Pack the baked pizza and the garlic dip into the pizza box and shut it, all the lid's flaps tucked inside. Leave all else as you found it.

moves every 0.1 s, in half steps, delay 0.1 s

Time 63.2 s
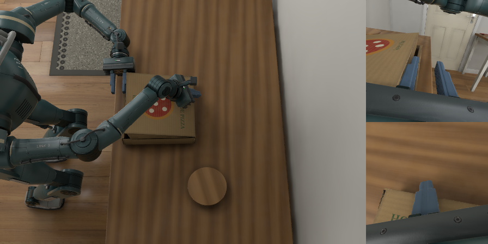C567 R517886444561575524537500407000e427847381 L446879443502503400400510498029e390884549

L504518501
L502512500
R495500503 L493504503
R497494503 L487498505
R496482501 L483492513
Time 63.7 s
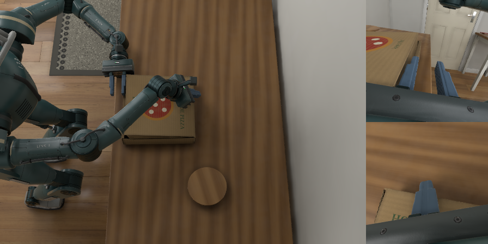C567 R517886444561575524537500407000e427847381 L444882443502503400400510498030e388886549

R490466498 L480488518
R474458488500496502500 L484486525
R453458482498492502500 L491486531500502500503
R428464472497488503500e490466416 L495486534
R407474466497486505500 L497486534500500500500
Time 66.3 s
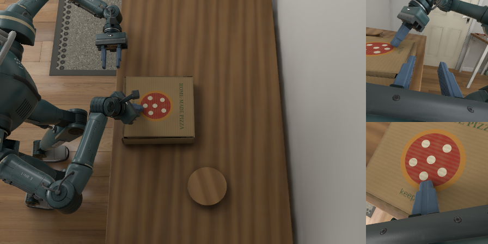C567 R466882429548581534558500419000e416839338 L438873465502504400400510498041e374875561

R498512500
R498508500
hold
hold
R498496500 L502498502
R496484499500500502510 L501494506500500500503
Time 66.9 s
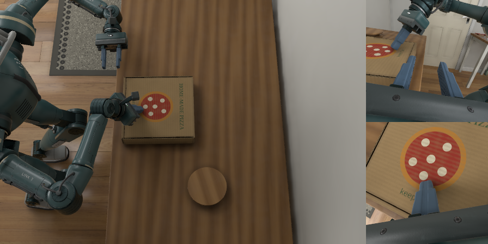C567 R466884429548581534558500419000e416840338 L438873465502504400400510498041e374875561

R493464494500500500508 L499486512
R487452483500502498520 L499482516500500500509
R481448465500508498500 L500478518
R476450448500512498529 L500478520500500500509
R470454432501514496500e454478447 L500476520
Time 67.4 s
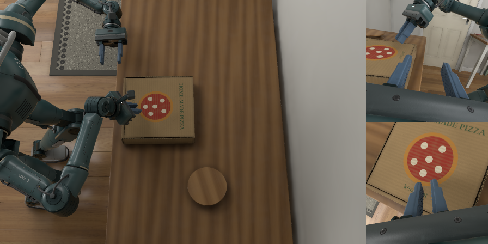C567 R463875424549580533556500417019e413836334 L438869469502504400400509498052e373873562

R466460421503516497528e444486439 L500476520500500500509
R463464416503516497500e436492437 L499476522
R465464417501516496526 L501478523500500500509
R467466423501516496500 L500478520
R471472434500514498521 L501480516500500500507
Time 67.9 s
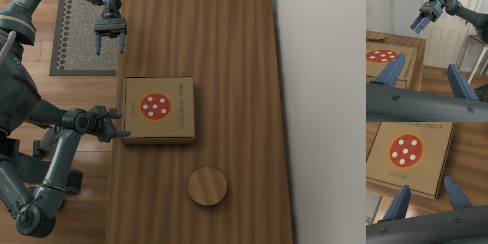C567 R454863403557578527543500410064e398833318 L438863475502504400400509498078e370869564

R480478451500510500500 L500486510
R486486468500506500500 L500492508
R493494486
hold
hold
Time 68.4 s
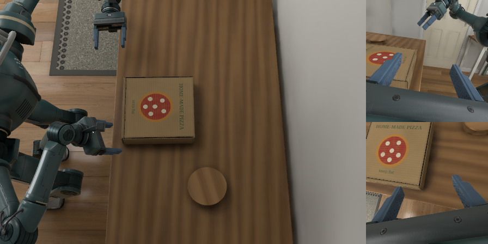C567 R448858391560577523536500407085e388834311 L438859478502504400400509498085e370867564

R502500500
hold
R500500500
hold
hold
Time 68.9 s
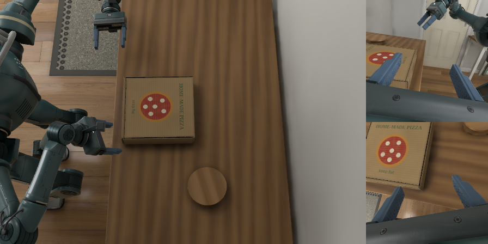C567 R448858391560577523536500407085e388834311 L438859478502504400400510498085e370867564

hold
hold
hold
hold
hold
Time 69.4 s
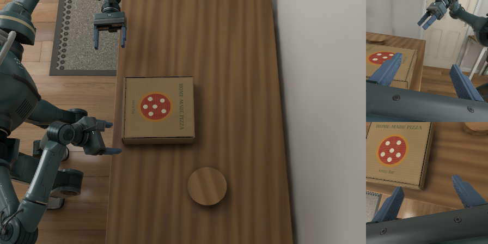C567 R448858391560577523536500407085e388834311 L438859477502504400400509498085e370867564

done
